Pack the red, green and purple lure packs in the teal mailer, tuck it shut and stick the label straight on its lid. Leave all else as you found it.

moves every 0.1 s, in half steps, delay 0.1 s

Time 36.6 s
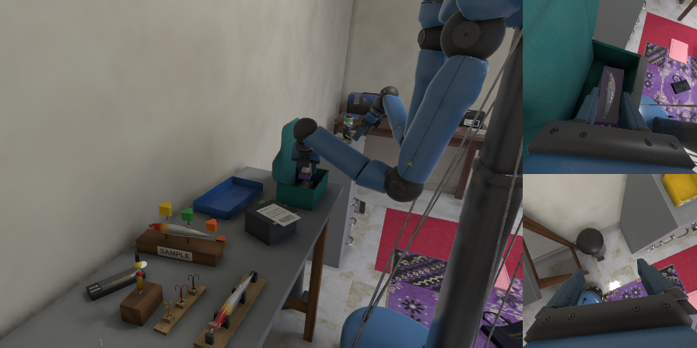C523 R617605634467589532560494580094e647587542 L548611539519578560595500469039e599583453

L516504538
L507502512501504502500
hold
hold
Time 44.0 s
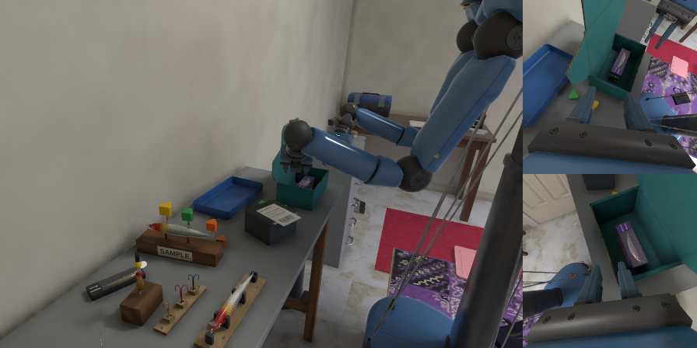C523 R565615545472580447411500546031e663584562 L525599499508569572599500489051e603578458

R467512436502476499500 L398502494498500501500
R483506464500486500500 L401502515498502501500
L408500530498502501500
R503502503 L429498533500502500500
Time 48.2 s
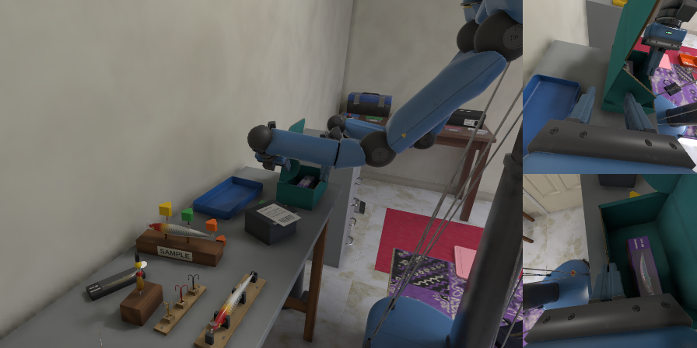C523 R562624539477580445408500539003e658583561 L522604524530562573592500462051e586567468

L520502559
L517500551
L510500531
L505500512
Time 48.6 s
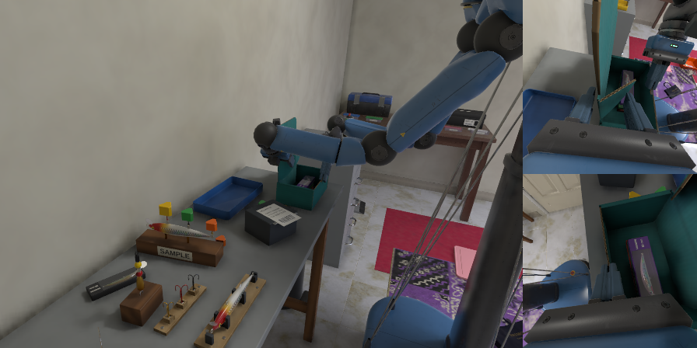C523 R562624539477580445408500539003e658583561 L525604534530562573592500462051e588568472

hold
L503500500500500500460
L503500500500500500460
L503500500500500500460
hold
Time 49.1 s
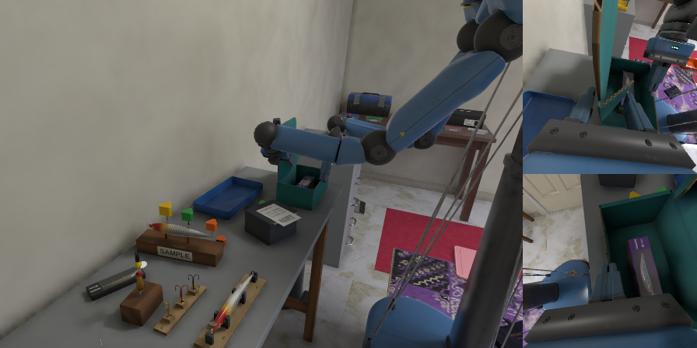C523 R562624539477580445408500539003e658583561 L525604534530562573592500462046e588567472

L504500502500500500463
hold
hold
hold
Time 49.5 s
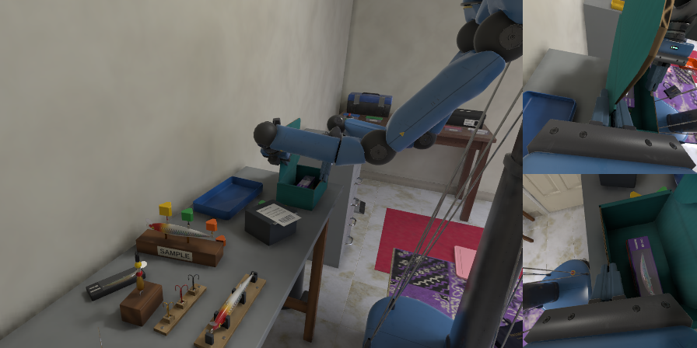C523 R562624539477580444407500538003e657583561 L525604534531561573592500461010e587567472

hold
L503502503500498500497
hold
hold
R501502502500500500522
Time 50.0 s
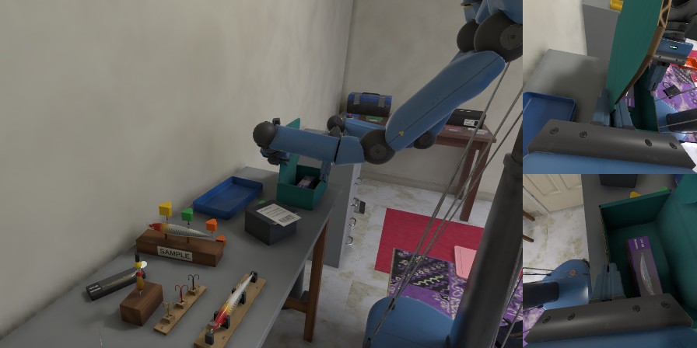C523 R562624539477580444407500538003e657583561 L525604534531561572592500460010e587567472

R501500502
R501498502
R503492503500500500520 L504502502
R508470516498502501500
R510448534497504503494
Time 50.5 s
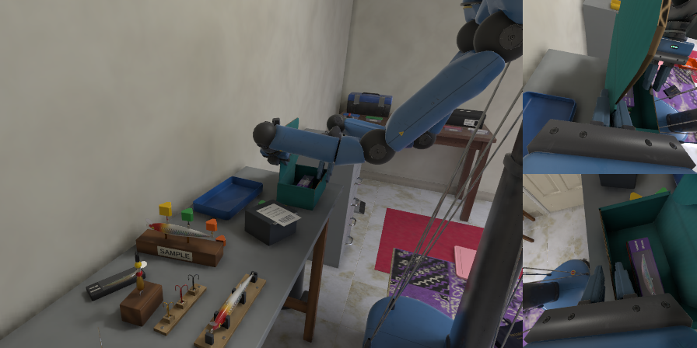C523 R563622540477580444407500538025e658583562 L525604534531561573592500461009e587567472

R506440557495506504500
R500440578493510504495
R496444592493514504500
R493448597493516504495
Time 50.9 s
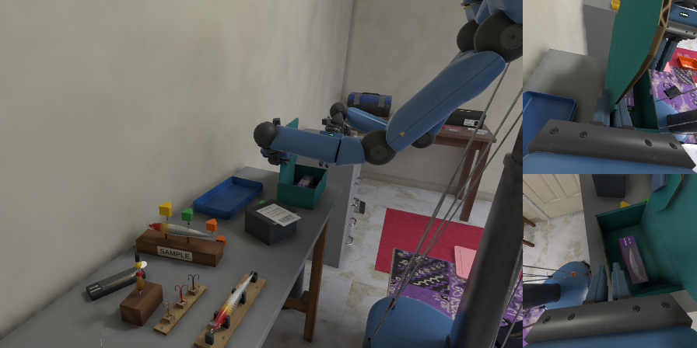C523 R563609553471577443410499544014e656582566 L525604534530561573592500462009e588567472

R491450599491516505500
R490452600491516505500
R483454598493516504500
R473458593494514502493
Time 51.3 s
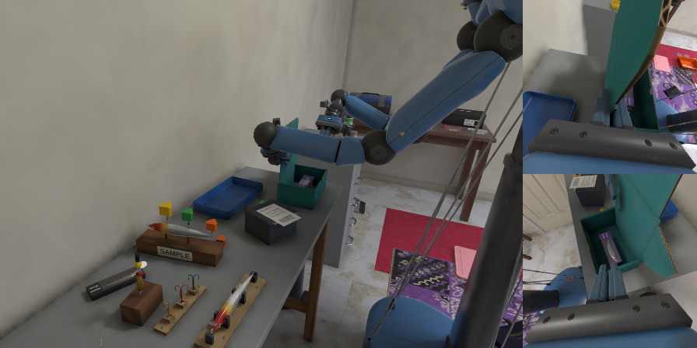C523 R560597575462572442416500555007e651579576 L525604534530561573592500462009e588567472

R453470581497510503500
R433484566497506503500
R419496547
R420508526500500500500
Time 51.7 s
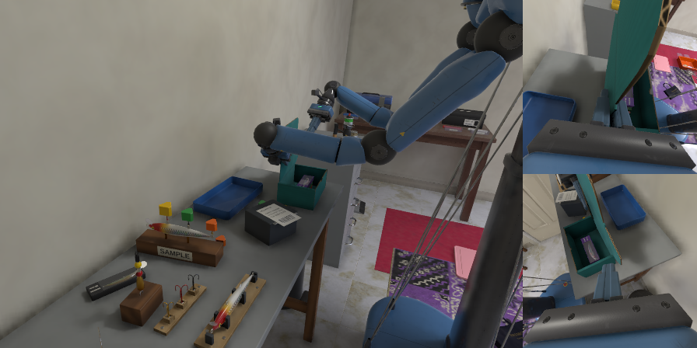C523 R546591593457569442420500560000e639570586 L525604534530561573592500462009e588567472

R444526489503494500500
R475540458503488500500
R506536448500490500500
R527524454500494500500
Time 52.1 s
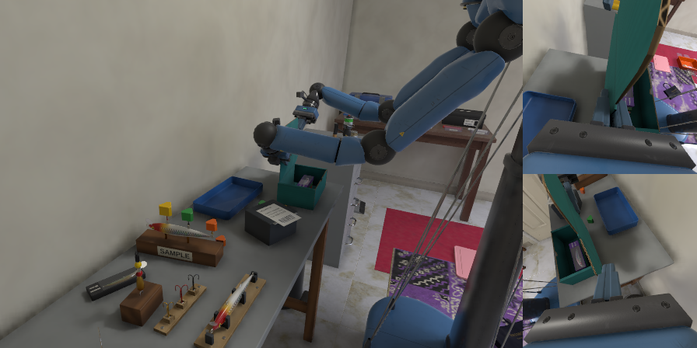C523 R538597588461570440417500555000e633567585 L525604534530561573592500462009e588567472

R542514463
R544506466498502501500
R536504462498504501500
R524502454500504500500
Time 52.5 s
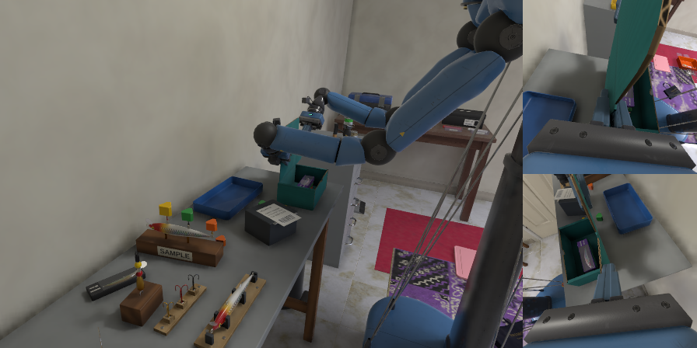C523 R546599580460569440417500555000e642574579 L526604534531561573592500461009e587567472

R509502451500504500500
R500504453 L503502503500498503500
R503506466500502500500 L507502502503498510500
R513510481 L513502500507498518500
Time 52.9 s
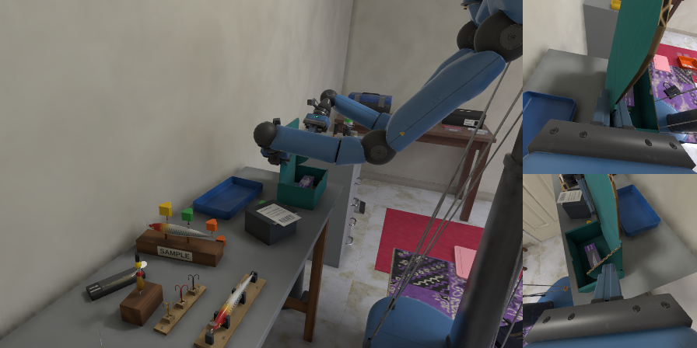C523 R547599570459570441418499557000e646577574 L526604534530561573592502461009e589568472

R522514489 L516504497511498525500
R524516491 L520506496513498531500
R525516492 L523506496513498531500
R525518492 L523508496513500531500
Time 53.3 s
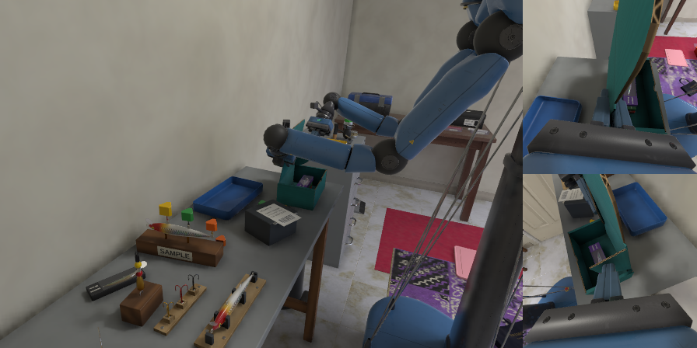C523 R552602567458570442418500558000e651580572 L529605532515560579590525463009e600576468

R522522492 L520510496513500531500
R522522492 L520512496513500531500
R520524493 L520514496513500531500
R519526495 L519516497513500531500
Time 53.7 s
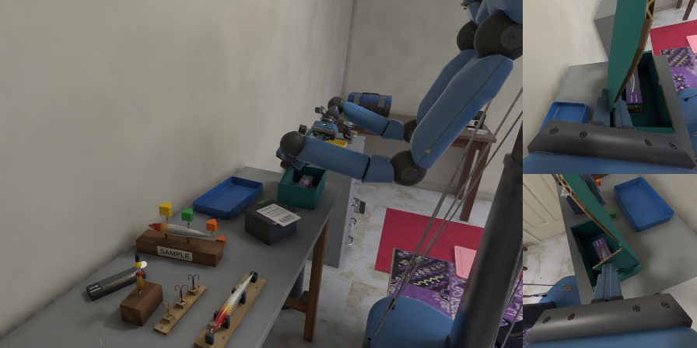C523 R556606565458570442418500558000e655582569 L532606531504555584582546466009e612581465

R516526494 L517516496513500531500
R516528494 L516518497514500532500
R515528496 L515520496514500532500
R512528495 L513518497512498529500
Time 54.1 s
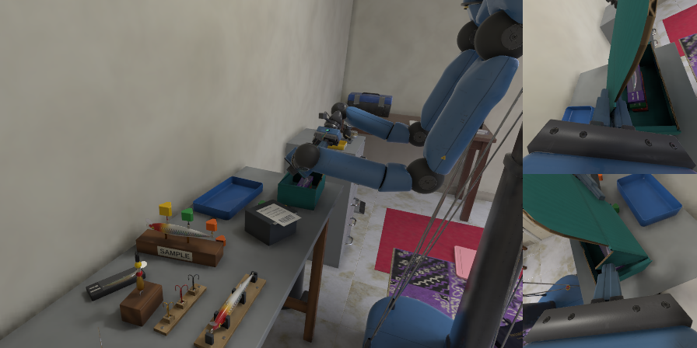C523 R560612564458570442418500558000e659583568 L536609530491544589566570472009e622584462

R506518498 L507514499507498518500
hold
hold
hold
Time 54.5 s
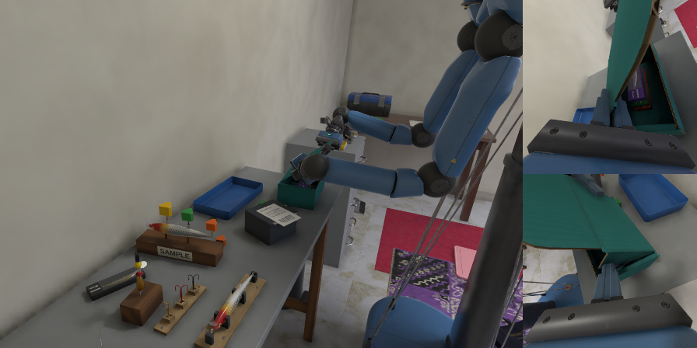C523 R561614563458570442418500558000e660583567 L537610529487540590561576475009e625585461

hold
R500502500
hold
R500502500
hold
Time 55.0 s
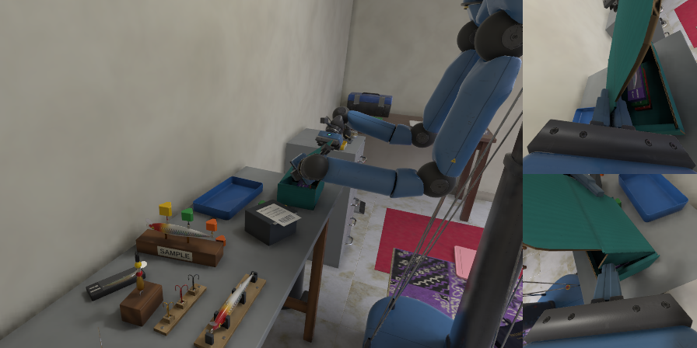C523 R560614563458570442418500558000e660583567 L537610529487540590561576475009e625585461

R500502500
hold
R506494510
R516480531
R516458538499502498500
